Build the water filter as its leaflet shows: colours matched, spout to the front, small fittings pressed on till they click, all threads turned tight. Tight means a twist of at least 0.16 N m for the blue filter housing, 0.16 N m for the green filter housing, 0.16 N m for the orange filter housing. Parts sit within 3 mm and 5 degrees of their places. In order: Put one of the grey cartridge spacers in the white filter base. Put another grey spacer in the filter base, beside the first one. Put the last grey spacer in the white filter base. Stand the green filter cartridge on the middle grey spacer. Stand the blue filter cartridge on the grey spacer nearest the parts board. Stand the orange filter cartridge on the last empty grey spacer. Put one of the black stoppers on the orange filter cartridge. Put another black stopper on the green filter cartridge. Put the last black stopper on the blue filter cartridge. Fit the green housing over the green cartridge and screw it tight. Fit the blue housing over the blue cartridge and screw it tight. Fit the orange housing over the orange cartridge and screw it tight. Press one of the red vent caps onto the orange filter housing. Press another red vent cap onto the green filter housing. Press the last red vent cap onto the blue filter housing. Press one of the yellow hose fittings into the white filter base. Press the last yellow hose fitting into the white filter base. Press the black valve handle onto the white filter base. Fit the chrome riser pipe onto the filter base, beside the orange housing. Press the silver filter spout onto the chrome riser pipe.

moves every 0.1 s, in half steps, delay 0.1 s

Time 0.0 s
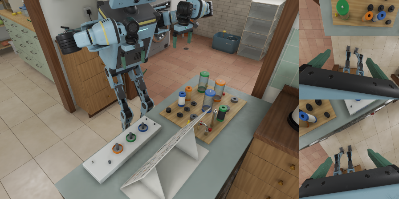C539 R474640499500600501418500442110e401597478 L546633549500600500418500443110e592598609

hold
R500492500e508522491 L500492500e502510492
R499474502498500499500 L499474502498500499500e499524483
R499464502e524546491 L499462502e496522479
R500462500e540574492 L500462500e492514483
R499492497e540584496 L501490498e491528480
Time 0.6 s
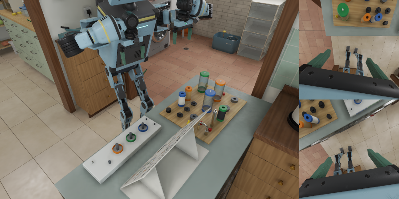C539 R474634500501600500419500442110e403600477 L546627549500600499418499443110e591601606

R500500496502500501500e522546502 L502500497502500501500e492528486
R500510500e512524500 Le497522489
R500504500
hold
hold
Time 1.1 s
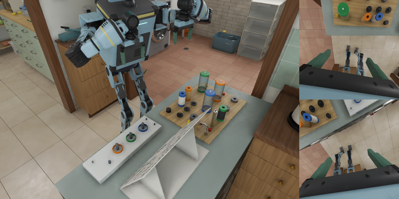C539 R474633499500600501419500442110e408612476 L546627549499600500418499443110e590607603

hold
B502497499
B504493497
B507489495
B510486493
B512482491
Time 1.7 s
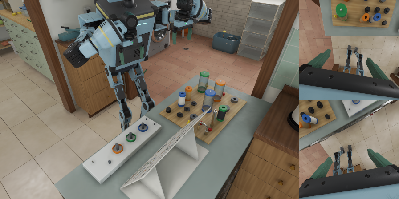C539 R473633497500600501418500442110e406612474 L545627546499600500417499444110e589606599

B514479490
B516475488
B519472487
B520470485
B521468484
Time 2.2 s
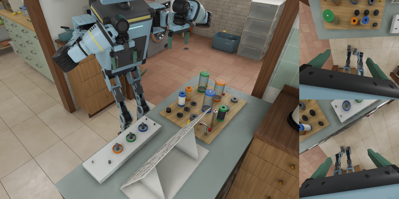C539 R463633483500600501416500446110e396612462 L537626529499600500415499447110e583606581

B523465483
B524463483
B525462482
B525461482
L500500500 B526461482
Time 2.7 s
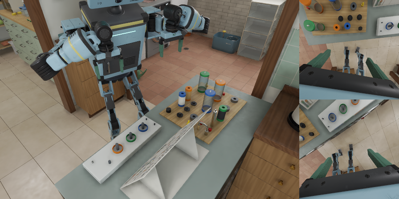C539 R446633461500600501413500451110e378612445 L523627502499600500412499453110e573606552

B526461481
B526461481
B525461482
B524462482
B523464482
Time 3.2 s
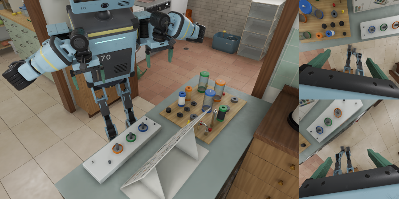C539 R427633438500600501410500457110e358612428 L507627474499600500409499459110e559606520

B523466483
B522468485
B520470486
B518473487
B515476489
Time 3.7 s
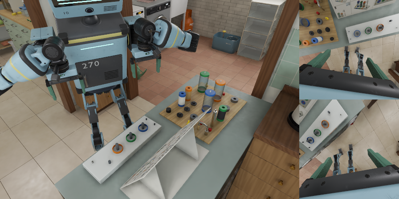C539 R409633420500600501407500463110e339612414 L490627451499600500407499464110e546606494

B513479490
B511483492
B509486493
B507490495
B504494497
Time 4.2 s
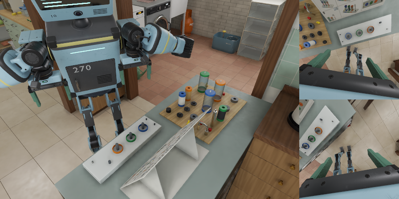C539 R397633411500600501406501466110e328612407 L480627438500600500405500468110e537606479

hold
hold
hold
hold
hold
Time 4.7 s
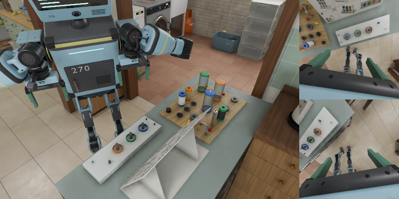C539 R396633410500600501406500467110e326612406 L479627437499600500405499468110e536606477

E503500
E521499
E551499
E585498
E611497
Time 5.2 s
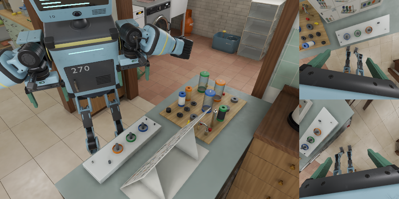C539 R396633409500600501406500467110e326612406 L479627437499600500405499468110e536606477

E620497
E611497
E584498
hold
hold
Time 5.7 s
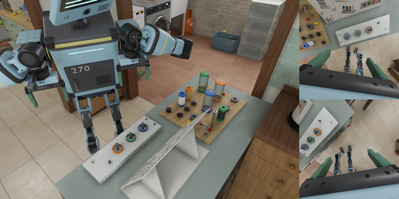C539 R396633409500600501406500467110e326612406 L479627437499600500405499468110e536606477

hold
hold
hold
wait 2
L525504510500508500500e519490528
L552510521503518501460e537478560
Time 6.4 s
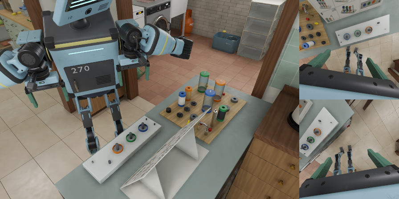C539 R396633409500600501406500467110e326612406 L479627437499600500405499468110e536606477

L580514534503526501460e548474588
L595518538503532501460e548476602
L600518542503534501470e543486606
L599516540503536501500e533498598
L600518539504536499500
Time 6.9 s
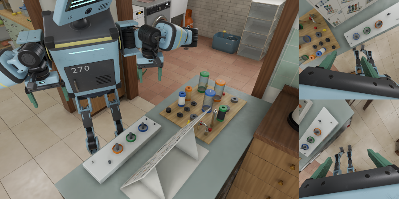C539 R396633409500600501406500467110e326612406 L499630445499600502400499492069e547601500

L600516539503534498500
L601520541504534499500
L601518541504536499500
L601518541503536498500
L601518541503536498500
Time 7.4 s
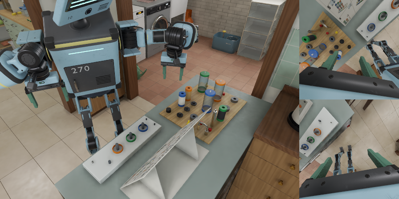C539 R396633409500600501406500467110e326612406 L526635456500600505403499524066e552606521

L600518539503534498500
L600518539502534499500
L600518539503536498500
L603518540502536496500
L602518538502536496500
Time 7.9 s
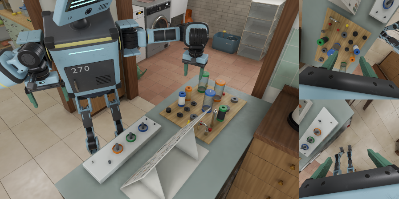C539 R396633409500600501406500467110e326612406 L554640466503600507416499553066e552609536

L602518538502536496500
L600520539502536496500
L600524539502534496500
L599528538502534496500
L598532536501534497500
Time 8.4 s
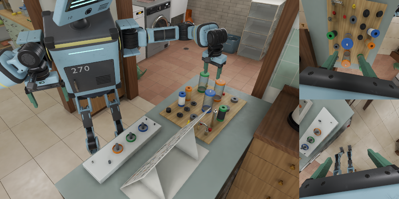C539 R396633409500600501406500467110e326612406 L581646477508599507437500577066e551611544

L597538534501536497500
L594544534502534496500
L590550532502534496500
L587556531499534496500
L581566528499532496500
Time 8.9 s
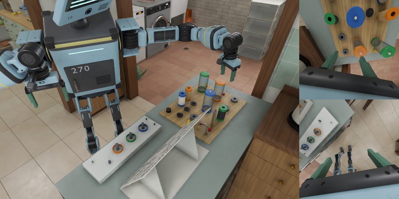C539 R396633409500600501406500467110e326612406 L606657487511599505464499593066e551612543

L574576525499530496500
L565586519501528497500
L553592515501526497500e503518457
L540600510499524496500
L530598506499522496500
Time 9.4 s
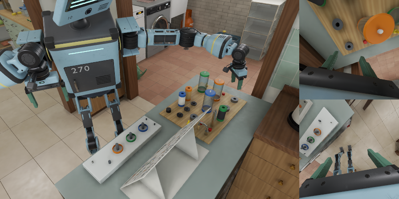C539 R396633409500600501406500467110e326612406 L625678494515599502489500599066e552616534

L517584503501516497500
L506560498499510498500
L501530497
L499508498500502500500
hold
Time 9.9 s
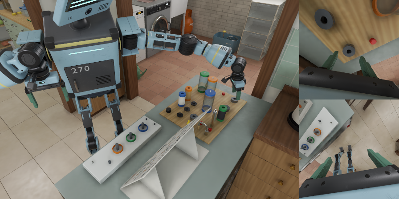C539 R396633409500600501406500467110e326612406 L629696495517599499502501600066e552623526

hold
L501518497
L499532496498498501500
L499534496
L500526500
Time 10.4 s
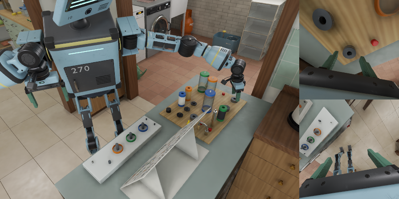C539 R396633409500600501406500467110e326612406 L629700494516599499502501600066e551626524

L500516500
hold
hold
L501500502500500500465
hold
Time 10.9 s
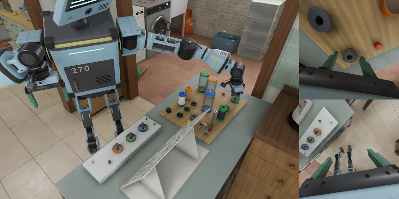C539 R396633409500600501406500467110e326612406 L629703494516599499501501600066e551628521

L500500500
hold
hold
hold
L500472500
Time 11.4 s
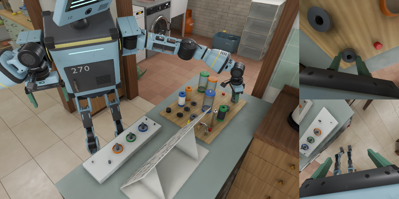C539 R396633409500600501406500467110e326612406 L629703494516599499502501600043e551628521

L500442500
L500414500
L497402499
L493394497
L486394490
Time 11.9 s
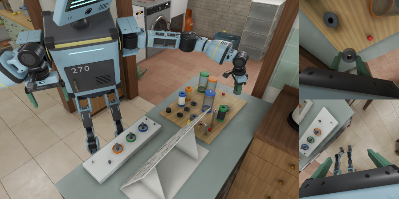C539 R396633409500600501406500467110e326612406 L629684494516599499502501600043e552620529

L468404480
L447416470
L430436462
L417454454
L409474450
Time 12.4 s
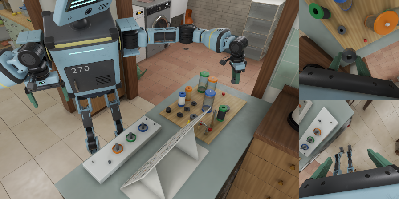C539 R396633409500600501406500467110e326612406 L616661487517599499502501600043e551613540

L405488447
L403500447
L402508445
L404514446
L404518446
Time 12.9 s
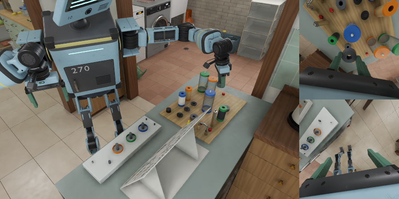C539 R396633409500600501406500467110e326612406 L591659474517599499502501600043e550612545

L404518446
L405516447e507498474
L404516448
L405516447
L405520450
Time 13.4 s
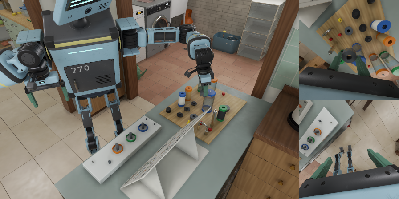C539 R396633409500600501406500467110e326611406 L566663460517599499502500600043e551612539

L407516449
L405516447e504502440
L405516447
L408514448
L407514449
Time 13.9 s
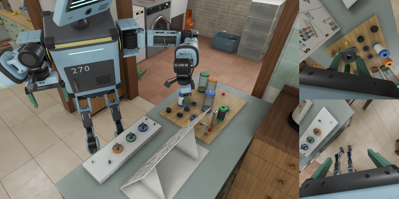C539 R396633409500600501406500467110e326612405 L540668446517599500502500600043e552614523

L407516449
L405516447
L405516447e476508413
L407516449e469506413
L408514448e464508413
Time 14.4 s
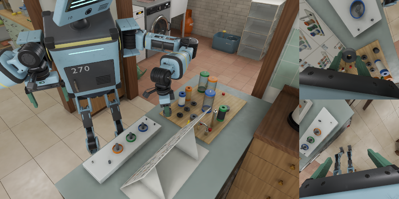C539 R396633409500600501406500467110e326612405 L515672433517599500502500600043e548617501

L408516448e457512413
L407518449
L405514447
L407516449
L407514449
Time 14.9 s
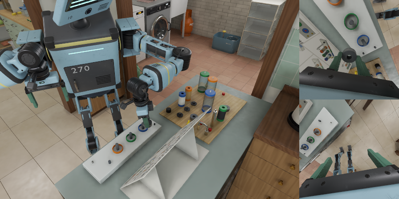C539 R396633409500600501406500467110e326612406 L490676419516599500502499600043e536620477

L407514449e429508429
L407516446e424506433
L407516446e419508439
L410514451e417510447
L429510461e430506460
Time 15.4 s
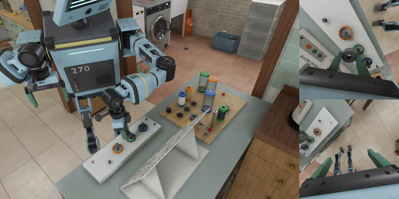C539 R396633409500600501406500467110e326612405 L465680405516599501502499600043e516623458

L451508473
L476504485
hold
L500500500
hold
